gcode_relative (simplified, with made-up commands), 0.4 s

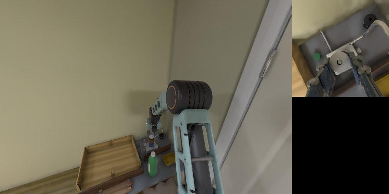R 611 -20 162, 34 -1 -94, -4 -100 0, 37. Base. Camera 12 121 740, 91 -14 -38, -15 -99 0

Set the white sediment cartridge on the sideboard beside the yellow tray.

G91 G1 X-0.1 Y0.0 Z11.9 A0.0 B0.2 C0.0 S29.0
